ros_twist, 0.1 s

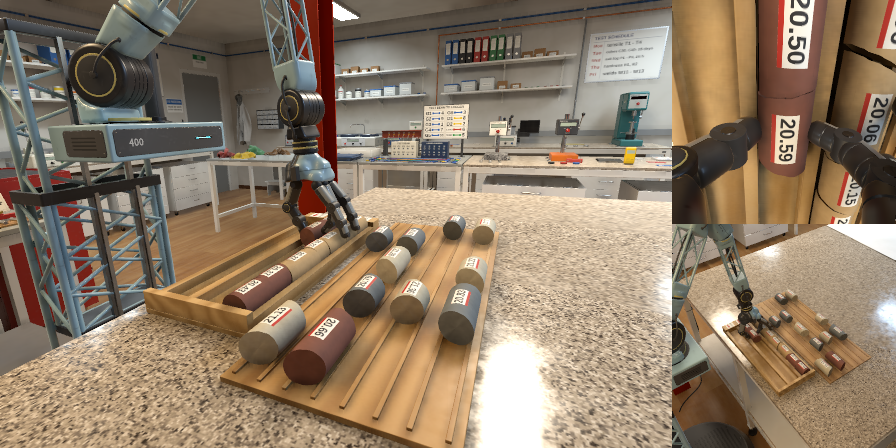R 509 134 54, 7 0 -100, 100 -1 7, 37, tips 0 -31 175, 30 97 175, 0 30 178, -30 96 176. Base. Camera 931 -635 301, -41 87 -27, 91 42 -3

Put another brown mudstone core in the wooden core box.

twist: {linear: {x: 0.000, y: 0.002, z: -0.006}, angular: {x: 0.00, y: 0.00, z: 0.00}}
gripper: {position: 0.023}
thumb: {thumb_x: 0.000, thumb_y: -0.054, thumb_z: 0.027}
index: {index_x: 0.000, index_y: 0.000, index_z: 0.000}
middle: {middle_x: 0.000, middle_y: 0.089, middle_z: 0.048}
ring: {ring_x: 0.000, ring_y: 0.000, ring_z: 0.000}
cmd_vel: {linear: {x: 0.000, y: 0.000}, angular: {z: 0.00}}
